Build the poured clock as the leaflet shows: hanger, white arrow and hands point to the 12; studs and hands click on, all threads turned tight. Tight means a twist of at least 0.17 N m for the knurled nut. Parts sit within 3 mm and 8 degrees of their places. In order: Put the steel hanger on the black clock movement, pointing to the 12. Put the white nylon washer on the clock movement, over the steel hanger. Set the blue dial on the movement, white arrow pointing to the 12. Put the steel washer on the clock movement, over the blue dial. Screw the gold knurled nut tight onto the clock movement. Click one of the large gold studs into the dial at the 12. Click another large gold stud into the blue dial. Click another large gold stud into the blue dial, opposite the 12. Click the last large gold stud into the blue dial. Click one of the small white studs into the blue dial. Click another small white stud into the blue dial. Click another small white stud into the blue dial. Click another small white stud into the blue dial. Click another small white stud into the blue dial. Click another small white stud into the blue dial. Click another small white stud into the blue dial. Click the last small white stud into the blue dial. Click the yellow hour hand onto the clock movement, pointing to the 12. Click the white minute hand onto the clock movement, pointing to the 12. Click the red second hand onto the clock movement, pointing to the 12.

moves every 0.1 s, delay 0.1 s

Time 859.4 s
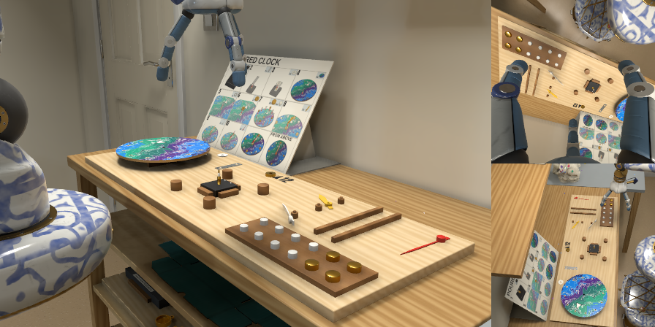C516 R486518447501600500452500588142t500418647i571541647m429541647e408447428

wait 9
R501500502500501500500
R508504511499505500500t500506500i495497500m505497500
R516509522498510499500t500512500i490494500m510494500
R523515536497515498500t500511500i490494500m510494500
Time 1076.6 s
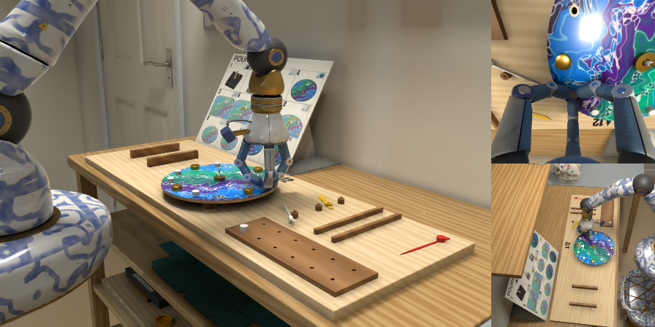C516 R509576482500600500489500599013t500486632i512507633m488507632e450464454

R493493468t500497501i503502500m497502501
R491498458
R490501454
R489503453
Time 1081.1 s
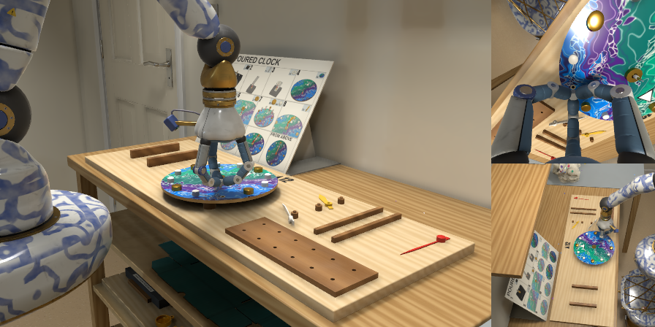C516 R487572468500600500563500578008t500488631i511506632m490506632e433453446

R502507499e504503507
R502511499
R501513499
R501510499
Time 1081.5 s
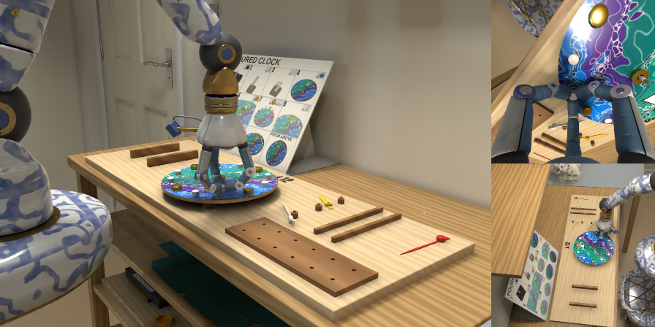C516 R488575468500600500562500578008t500488631i511506632m490506632e435454448

R500506500
hold
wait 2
R500503500
R501505500
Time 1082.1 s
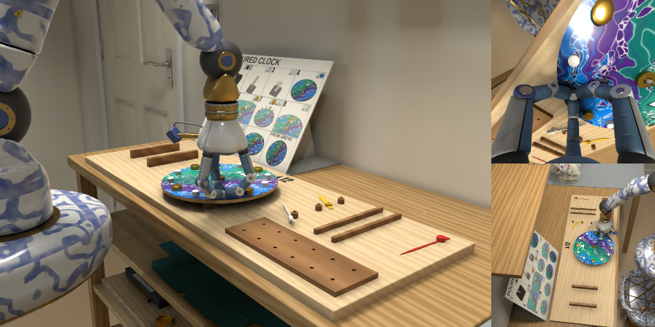C516 R488577468500600500562500578008t500488631i511506632m490506632e436455449

R501507500
R500508500
R500508500
R500507500
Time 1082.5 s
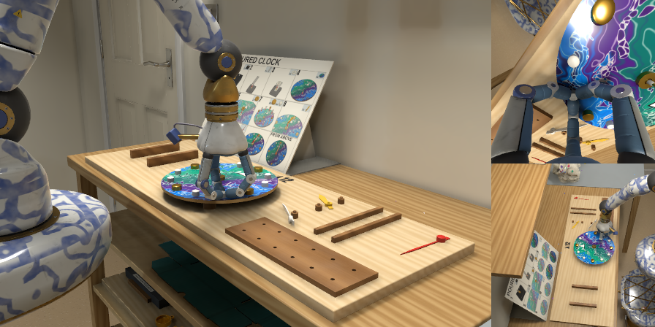C516 R488578468500600500562499578009t500488631i511506631m490506631e437455449

R500502500
R500497499
R500497499
R500497500
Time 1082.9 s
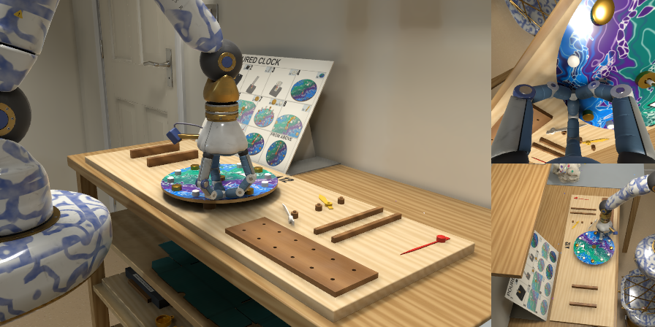C516 R488578468500600500562500578009t500488631i511506631m490506632e436455449

R501498500
hold
hold
R500500499t500511492i484491487m515491487
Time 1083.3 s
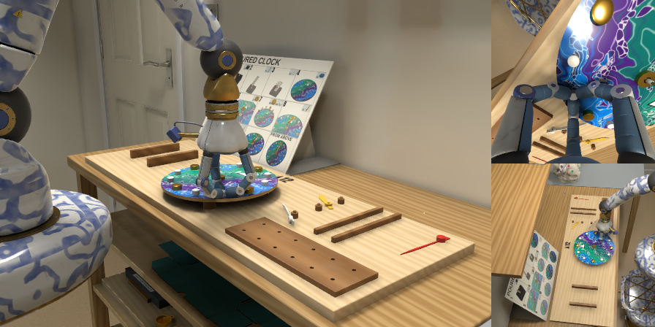C516 R488577468500600500562500578009t500488631i511506631m490506632e436455449

R500501499t500504497i494497496m506497496
Rt500499500i500500501m499500500
R500499500t500498500i501501500m499501500
R500492500500499500500t500498500i502501500m498501500
R503486500500496500500t500498500i502501499m498501499
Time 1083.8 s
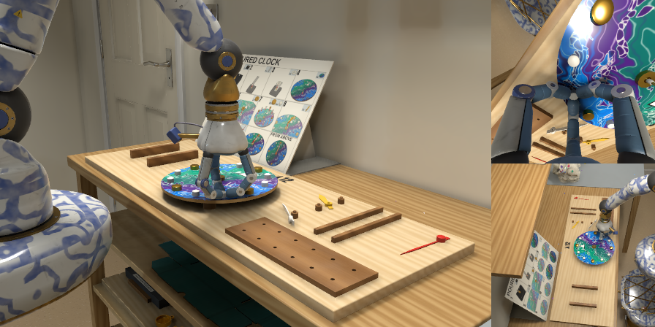C516 R488577468500600500562500578011t500487631i512507632m489507632e436455449

R513482502501486501500t500494500i505503500m495503500
R526482505502476501500t500489501i509506500m490506500
R543487507503471501500t500484502i513508501m486508501
R555493508504470500500t500484506i516509508m484509507
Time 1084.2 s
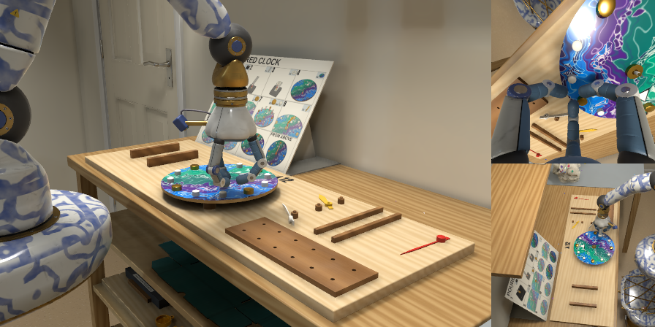C516 R494570469499600501546499589023t500480632i517510632m484510632e437455447

R560497510504470500500t500488506
R560498510504470499500m493504505
R558498509504470499500
R553498508504470498500
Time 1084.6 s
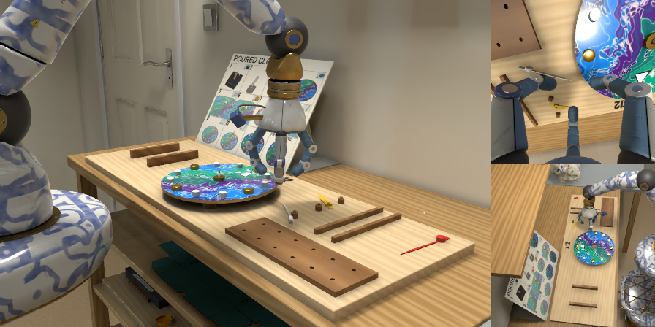C516 R518568472497600505504495600058t500463638i532519639m468519639e453464448

R542498507504475498500
R530499505504481498500
R516500503502489498500
R505500501501496499500t500499501
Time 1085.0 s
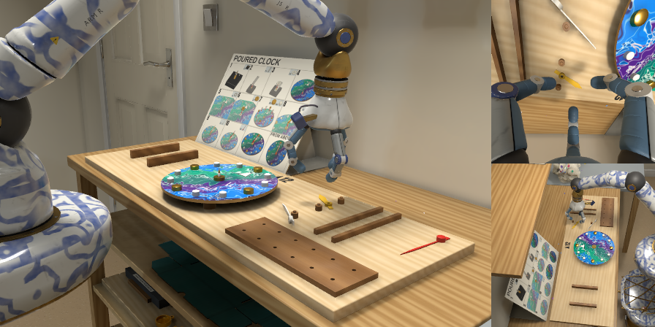C516 R536567475496600509467490594059t500463638i533519640m468519639e467475446

R500499501
hold
R500501501501500500500
R497507506506500502500
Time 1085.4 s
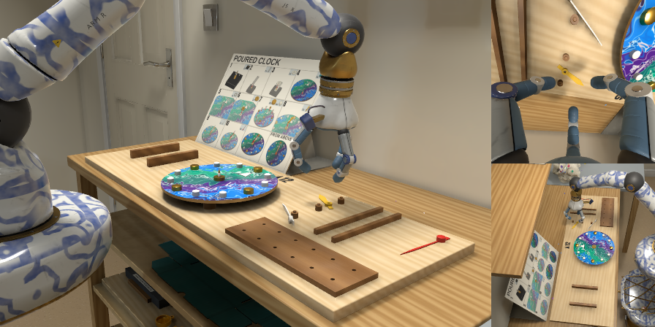C516 R537567475496599509464490593060t500462639i533519640m468519639e468476446

R495514511510501504500
R495521510510501504500
R495524508507500503500
R497519505
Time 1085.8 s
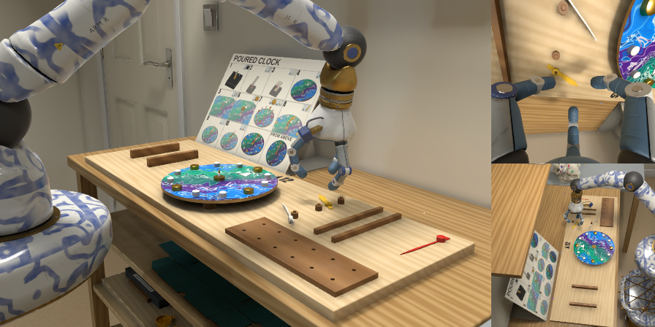C516 R536572479492598520465479591060t500462639i533519640m468519639e470479443

R499512502
hold
hold
R500501500
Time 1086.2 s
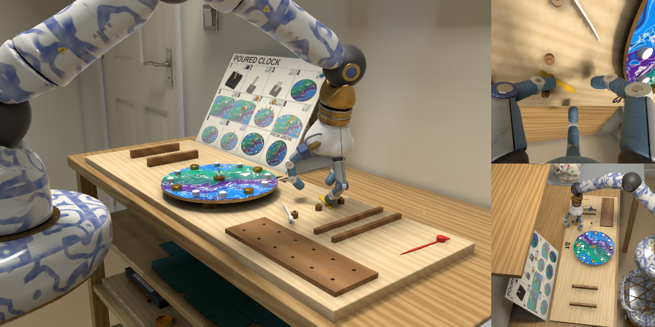C516 R535578480491597522465476590059t500463639i533519640m468519639e472481443

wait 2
R499501503t500498501
R498501506
R497501510
R495501513
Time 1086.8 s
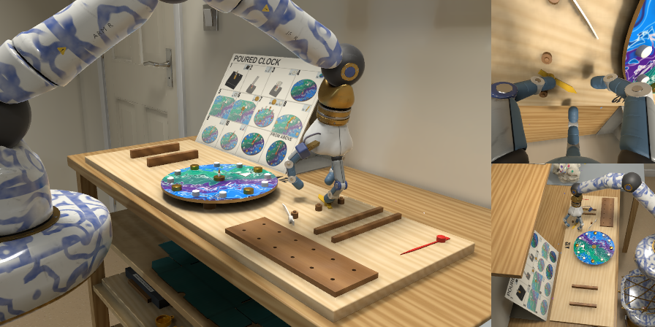C516 R535578481491597522465476591059t500462639i533519640m468519639e472481443

R494501513
R493501512
R493501512
R494501512
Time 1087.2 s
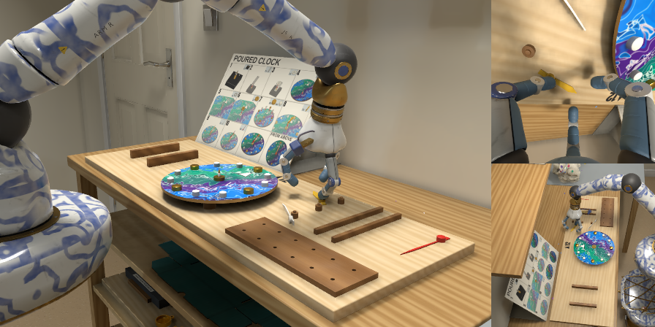C516 R533578486491597522465476591060t500462639i533519640m468519639e471480446

R496501508
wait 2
R500501501
R500500501t500501499i498499497m502498497
R500493501t500508494i493496493m507495494
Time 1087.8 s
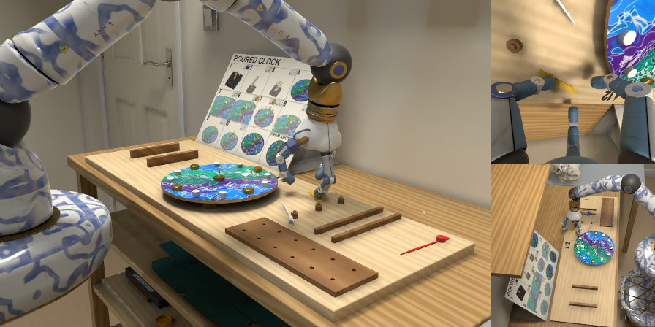C516 R531578489491597522465476591060t500462639i533519640m468519639e470480447

R500485499499501500500t500512493i490494493m510494494
R503479491491506498500t500510495i490495496m510495496
R507478484482512496500i492495499m506497499
R508483483477515494500t500502500i495497500m505497500
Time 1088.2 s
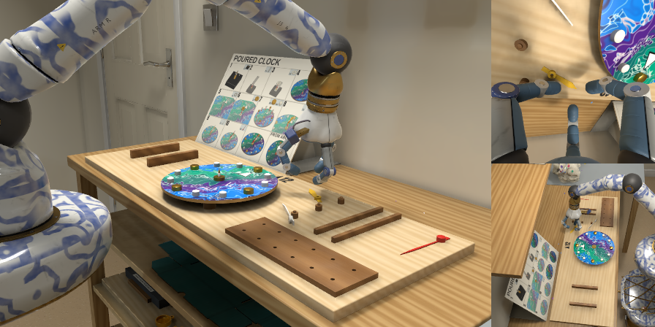C516 R532573487493598518468481593038t500473633i524514633m477513633e468478448

R507491485477514493500t500502500i496498500m504497500
R504497491485509495500t500503500m503498500
Ri499500500m501500500
Rt500504499i497498498m503499498
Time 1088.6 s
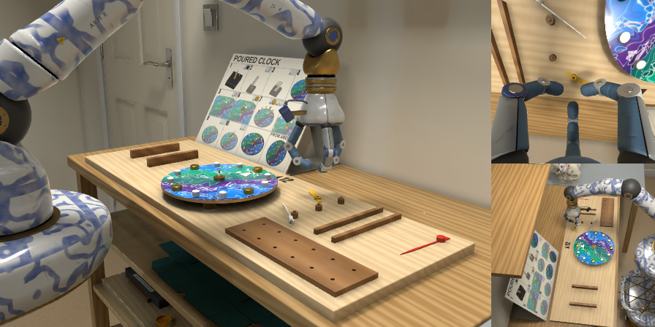C516 R534568481501600491485509599028t500476633i518511633m482510633e464477458

Rt500502500i500499500m501500500
R500501500t500501500i498498499m503498499
R500511500t500501501i501500501m499500501
R500523499
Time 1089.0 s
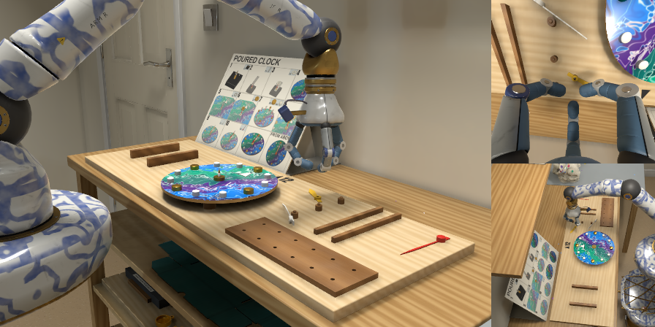C516 R535568481501599490486510599023t500479632i517509632m484510632e464477458

R501531499t500501500
R500532499e506512508
R500524500
R499515501500499499500
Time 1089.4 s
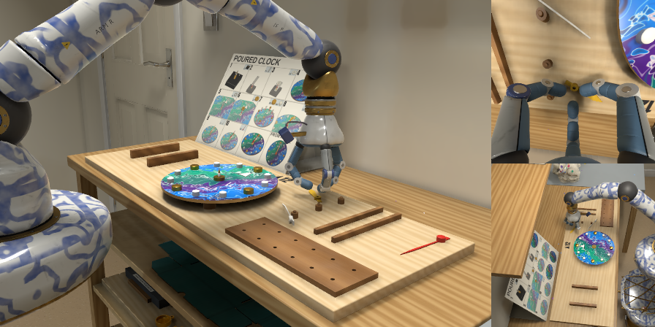C516 R535580480501599490486510599023t500480633i517509633m483510633e466482460

R500506500
Ri500501500
R500502499
hold
Rt500503500i498500501m502499501
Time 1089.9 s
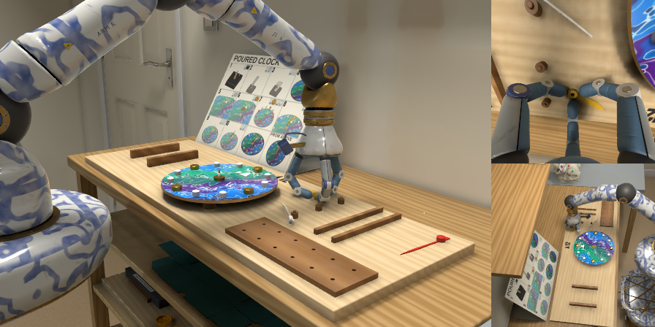C516 R535583481502599490485510598023t500480632i517509632m483509632e467483461

Rt500505500i496498501m504498501
hold
Rt500504500i496498500m504498500
Rt500504500i496498500m504498500
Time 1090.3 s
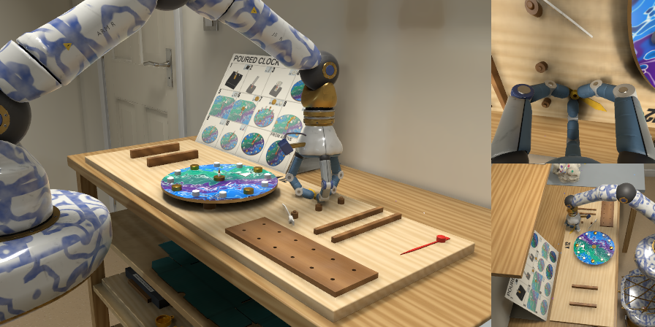C516 R535583480502599490485510598015t500485632i514508632m487508632e467483461

Rt500504500i500500501m504498500
Rt500504500i501500500m500500501
Rt500504500m499501500
Rt500500499i498499499m502499499
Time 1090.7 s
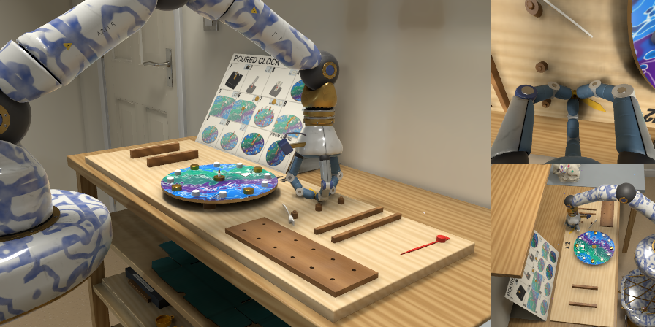C516 R535583480502599490485510598010t500489632i513507632m489507632e467483461

Rt500503497i492495495m507495495
R500501500t500500499i494497497m505497497
R500497500
R500492500t500502499m506498497
R500487500t500503499i494497497m507497497
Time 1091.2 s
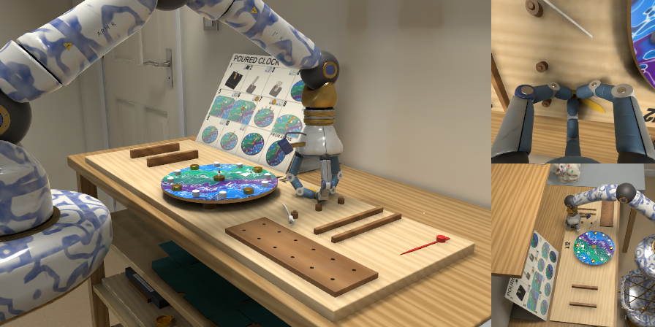C516 R535583480502599490485510598009t500489631i512507632m489506632e467483461

R499482500t500503498i493497496m507497496
R496473501t500504498i492497495m508497495
R489466502500502500500t500504497i491496494m509497494
R473471506500509500500t500505497m509496493
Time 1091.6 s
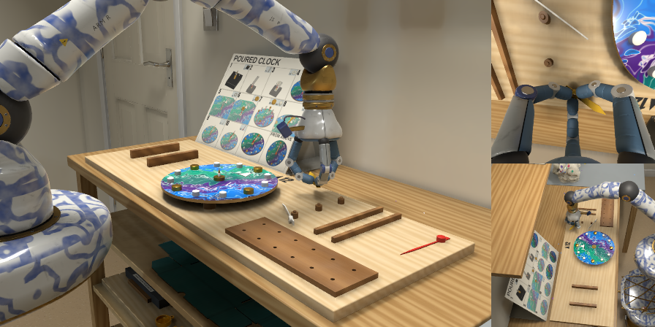C516 R534573481502599490486510598008t500490632i512507632m489506633e464479460

R457483509500517501500i490495493m510496492
R447492512500526501500t500506496i489495493m511495492
R444497512499532501500i489495492
R444499512499535502500t500507496i488494492m512495491
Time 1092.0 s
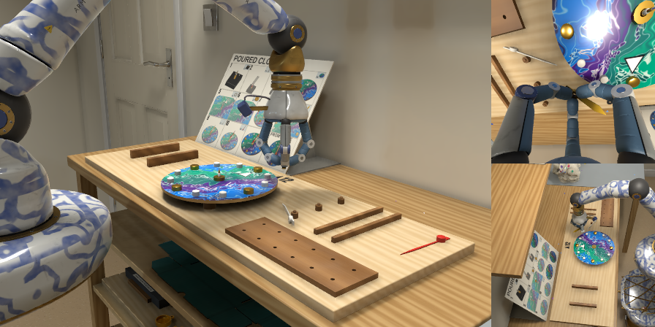C516 R515567485499600491514509599008t500490632i512507632m489506632e453468460

R445500512499536502500t500507495i487494491m513494490
R450500511498536502500
R456501510498535502500
R467504508498530502500
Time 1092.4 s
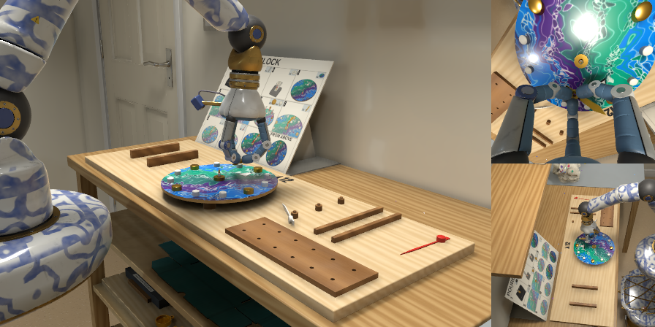C516 R493567490493599491561511578008t500490632i512507632m489506632e440461462

R479507505498523501500
R490505502498513501500t500508495i486493490m514494489
hold
hold
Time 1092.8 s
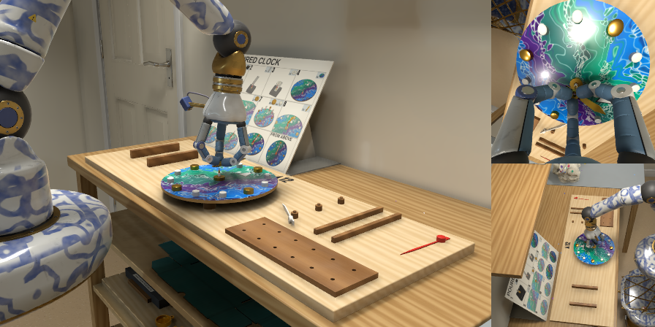C516 R485569492489599491580514558008t500490632i512507632m489506632e436460463

hold
R500501501500494500500
R499503501499490500500
R499505500499492500500
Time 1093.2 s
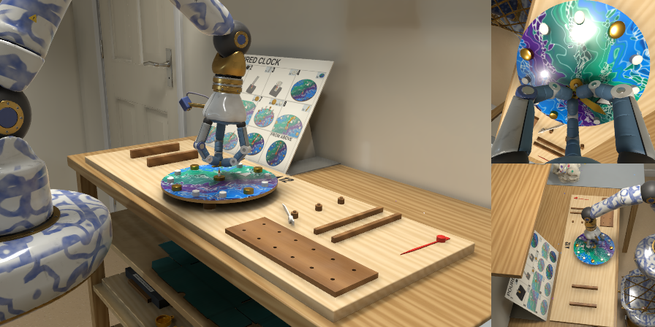C516 R485569492489599491577514562008t500490632i512507632m489506633e436460463

R500507500
R500507500
R500506500
hold
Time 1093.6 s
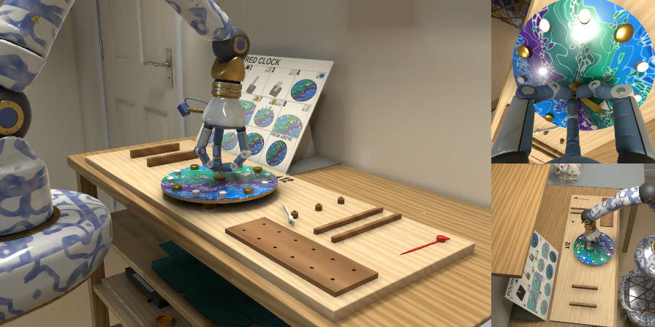C516 R485572493490599489574515566008t500490632i512507633m489506633e437461465

hold
hold
R500502500
R500504500
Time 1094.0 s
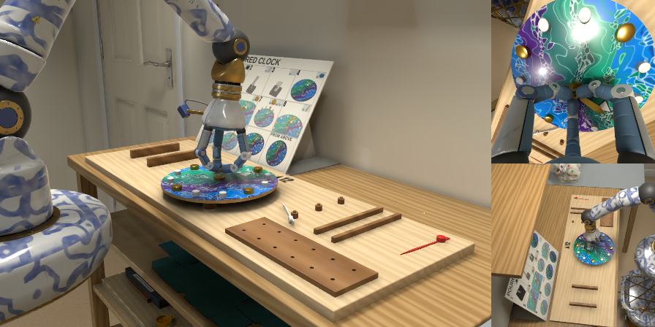C516 R485573493490599489574515566008t500490632i512507633m489506633e437462465

R500504500
R500503500
R500504500
hold
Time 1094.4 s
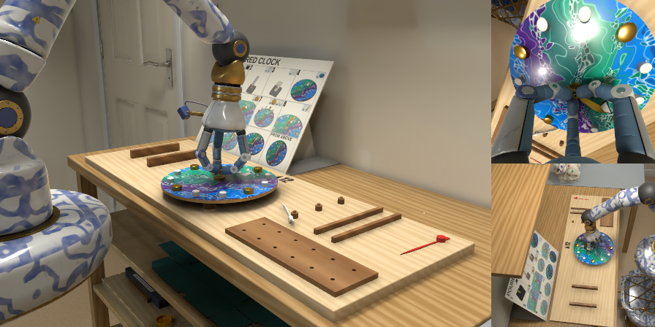C516 R485573493490599490574514566008t500490631i512507632m489506632e437462465

hold
R501502501
R502502501t500507496m515495488
R502502501
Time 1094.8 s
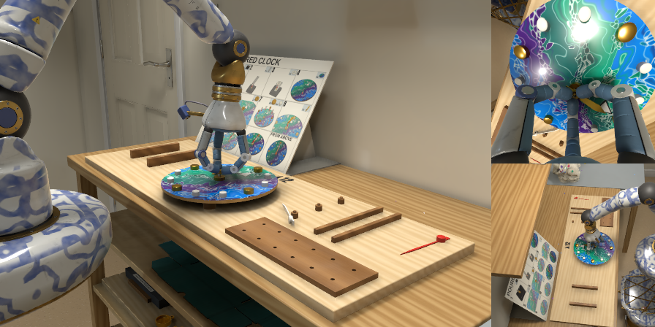C516 R485573493490599489574515566008t500490631i512507632m489506632e437462465

hold
R499502500
R497502499
hold
